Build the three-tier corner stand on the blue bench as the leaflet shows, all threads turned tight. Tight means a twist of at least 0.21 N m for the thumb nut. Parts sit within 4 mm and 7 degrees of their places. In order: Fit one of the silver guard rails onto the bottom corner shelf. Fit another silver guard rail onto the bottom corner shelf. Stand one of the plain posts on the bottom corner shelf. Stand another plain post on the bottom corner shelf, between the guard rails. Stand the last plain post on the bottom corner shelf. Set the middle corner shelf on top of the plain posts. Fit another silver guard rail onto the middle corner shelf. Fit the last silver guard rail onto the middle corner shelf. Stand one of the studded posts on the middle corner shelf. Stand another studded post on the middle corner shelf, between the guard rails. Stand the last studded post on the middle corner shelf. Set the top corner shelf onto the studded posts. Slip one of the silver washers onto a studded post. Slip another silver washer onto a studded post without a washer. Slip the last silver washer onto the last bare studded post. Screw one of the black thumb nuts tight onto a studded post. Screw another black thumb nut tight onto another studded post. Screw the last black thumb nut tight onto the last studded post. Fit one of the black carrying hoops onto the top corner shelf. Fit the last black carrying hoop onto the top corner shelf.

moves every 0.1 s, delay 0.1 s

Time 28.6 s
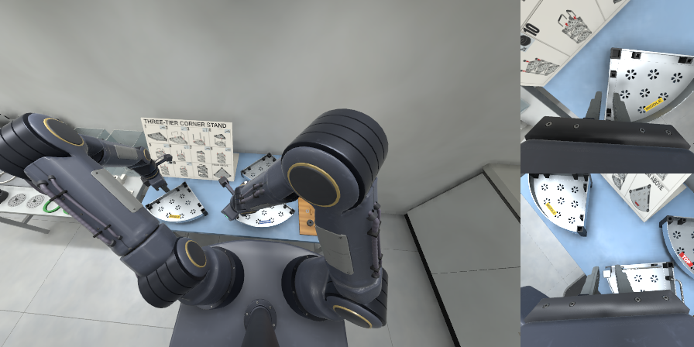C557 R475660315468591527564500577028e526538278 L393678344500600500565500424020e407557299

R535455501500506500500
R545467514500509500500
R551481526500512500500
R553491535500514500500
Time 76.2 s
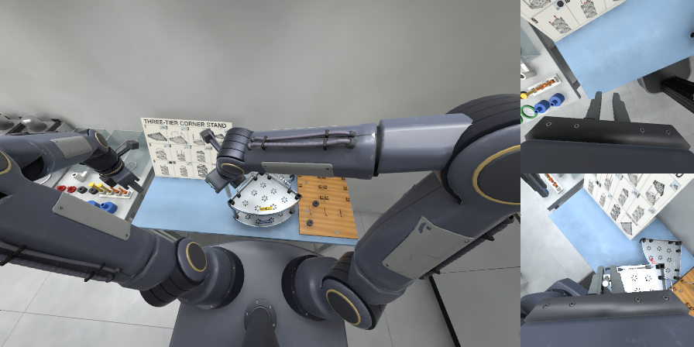C557 R473617317468591527564500576011e561532276 L390641324500600500582500443019e421535269

R502515499
R502505499
hold
hold
hold
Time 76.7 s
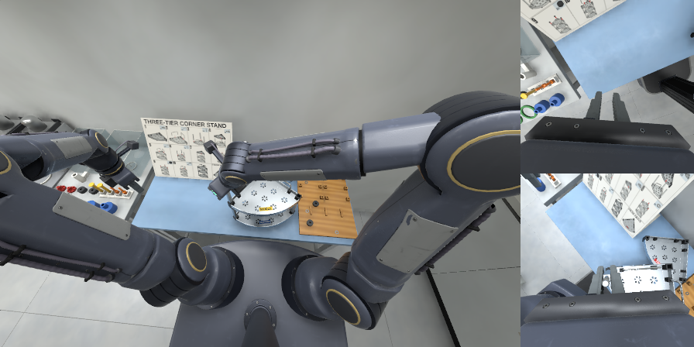C557 R473623316468591527564500577011e558533279 L390641324500600500582500443019e421535269

hold
hold
hold
R502499499
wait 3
R501504499
R501509499
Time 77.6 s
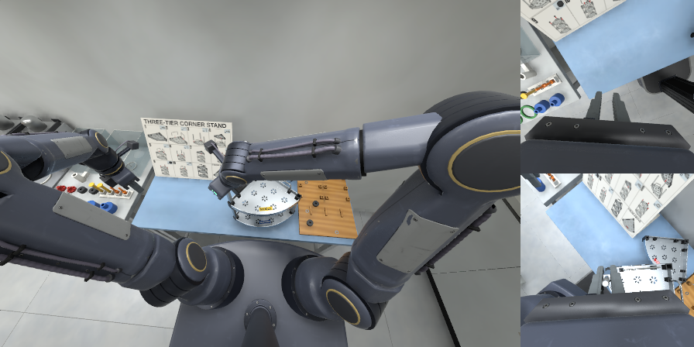C557 R473623317468591527564500577011e558533279 L390641324500600500582500443019e421535269

R501515498
R501518498
R501513499
hold
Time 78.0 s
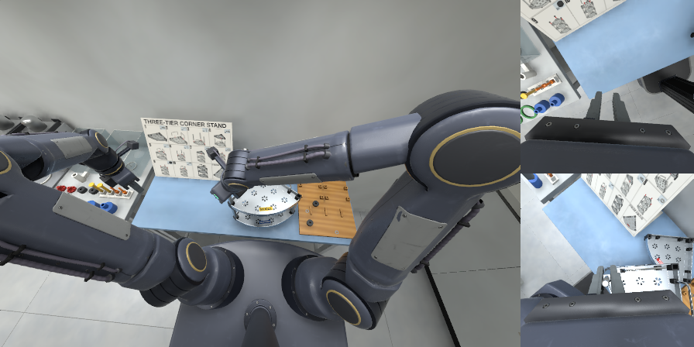C557 R473630316468591527564500577011e556534281 L390641324500600500582500443019e421535269

hold
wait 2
R501499499500500500517
hold
hold
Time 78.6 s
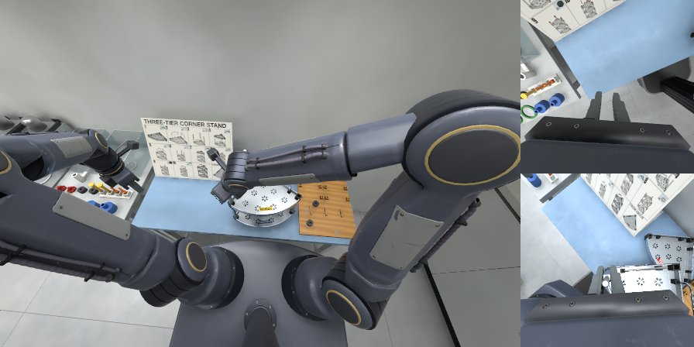C557 R473630316468591527564500577011e555534281 L390641324500600500582500443019e421535269

hold
hold
hold
R504491496
R510476492
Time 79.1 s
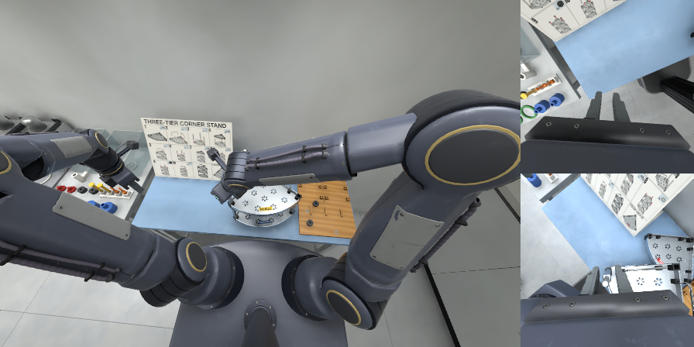C557 R473630316468591527564500577028e555534281 L390641324500600500582500443019e421535269

R516461488
R520451485
R526452489500502500500
R535463498500505500500
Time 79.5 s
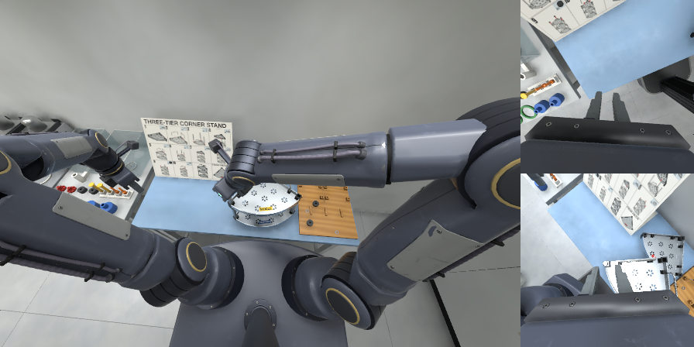C557 R478616312468591527564500577028e565532272 L390641324500600500582500443019e421535269

R544480511500508500500
R550497523500511500500
R552510531500513500500
R550516533500513500500
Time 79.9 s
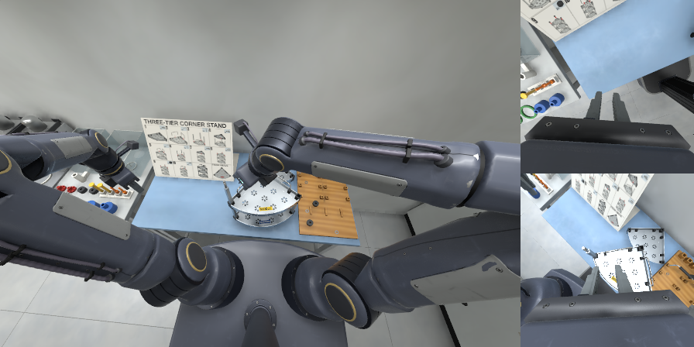C557 R496606317470590531572500569028e577531259 L390641324500600500582500443019e421535269

R550519534500513499500
R549520533500513499500
R549520534500513500500
R549520534500513500500
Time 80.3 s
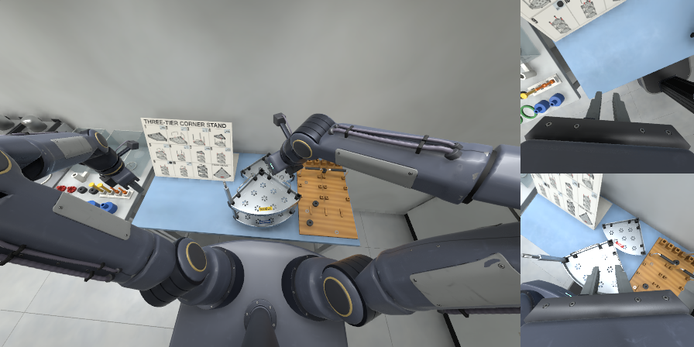C557 R516614331477591535584500554028e580532257 L390641324500600500582500443019e421535269

R548520533501512499500
R548519533501513499500
R549519533500513500500
R550520534500513500500
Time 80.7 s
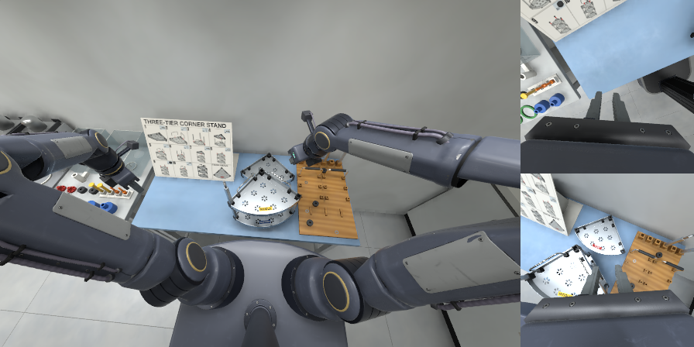C557 R536623345484591539592500538028e581533262 L390641324500600500582500443019e421535269

R549520534501513500500
R549520533501513500500
R549519533501513499500
R548519533500513499500
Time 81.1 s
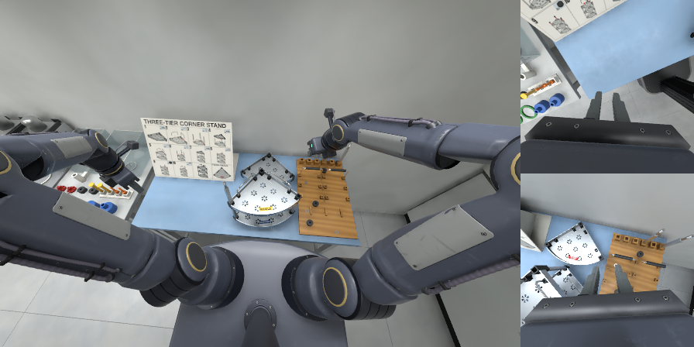C557 R557632360491591541598501520028e582536273 L390641324500600500582500443019e421535269

R547520534500512500500
R547522534501512500500
R544525533501511500500
R537529531501510500500
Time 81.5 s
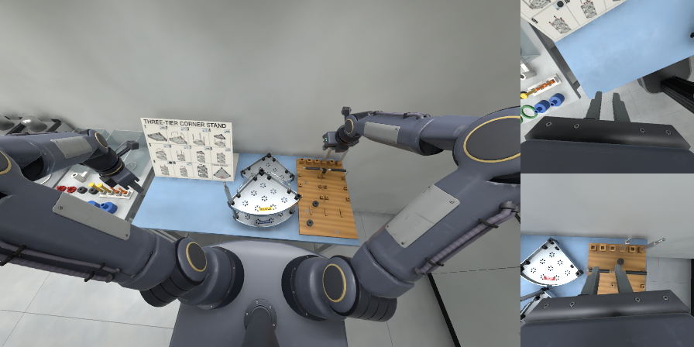C557 R577641374499591542600500502028e585543285 L390641324500600500582500443019e420535269

R526531526501507500500
R513528519
R503518511
R500507504
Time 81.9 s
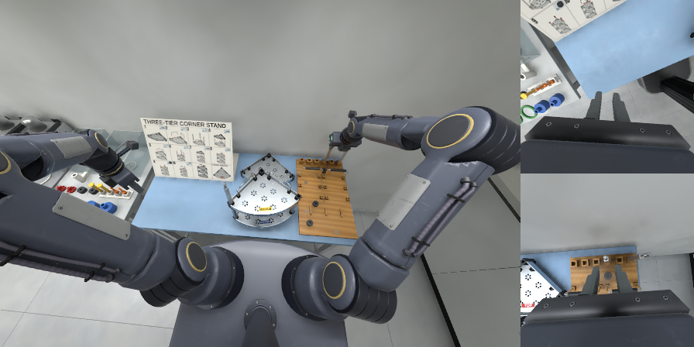C557 R589654385503591542600500492028e588553298 L390641324500600500582500443019e420535268

R499501500500501500500
R499499499
hold
hold
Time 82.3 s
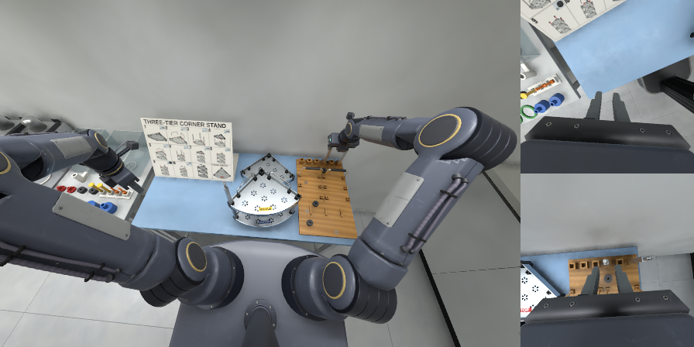C557 R589656387503591542600500491028e587554300 L390641324500600500582500443019e420535269

hold
hold
R499499499
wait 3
R501512505
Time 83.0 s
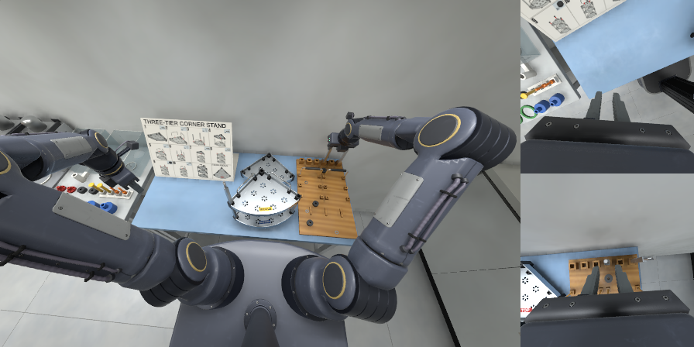C557 R589656387503591542600500491028e587554300 L390641324500600500582500443019e420535269

R501525511
R501530513
R501525511
R501517507
